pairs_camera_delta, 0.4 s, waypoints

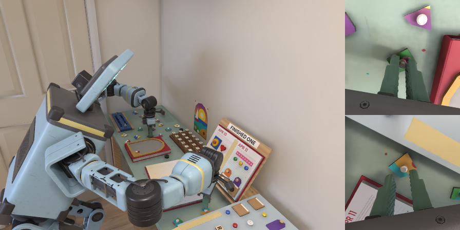R 134 344 958, -1 90 43, -43 38 -82, 21. L -137 117 1512, -1 91 42, 26 41 -87, 11. Base. Camera 769, 1 -91 -42

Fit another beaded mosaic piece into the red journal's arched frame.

R: position x=+0 y=+0 z=+0 | L: position x=-2 y=-31 z=-20 rotation rx=-0.2 ry=+0.5 rz=+0.4 grip=-3 | base forward=-1 left=+0 turn_left=+0.0
